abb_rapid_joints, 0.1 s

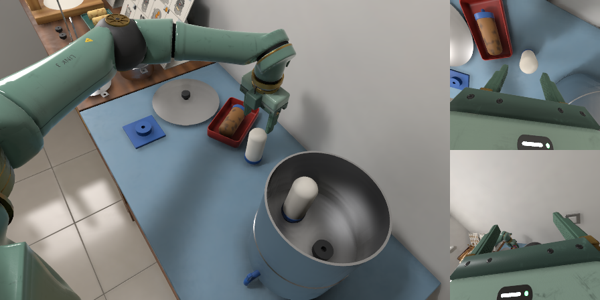R joints 101 42 -39 120 -133 77 29, 465 -93 675, 73 68 -7, 66 -73 -20, 110. L joints 88 54 -88 68 -126 98 8, 558 448 171, 4 5 -100, 40 -92 -3, 68. Torso joints 344. Base. Camera 269 -25 737, 24 56 -79, 95 -32 6
T_ROB_R: MoveAbsJ [100.9,42.2,-39.3,119.9,-133.2,77.1,29.0], vmax, fine, tool0;
T_ROB_R: g_MoveTo 110.0;
T_ROB_L: MoveAbsJ [88.0,54.2,-88.3,68.2,-126.3,98.5,7.7], vmax, fine, tool0;
T_ROB_L: g_MoveTo 67.9;
Set_torso [344.3];
Set_base [0.0,0.0,0.0];

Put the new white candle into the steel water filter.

T_ROB_R: MoveAbsJ [100.9,42.2,-39.2,119.9,-133.1,77.1,29.0], vmax, fine, tool0;
T_ROB_L: MoveAbsJ [88.4,50.9,-88.8,62.8,-123.7,100.7,1.6], vmax, fine, tool0;
Set_base [0.0,0.1,0.0];
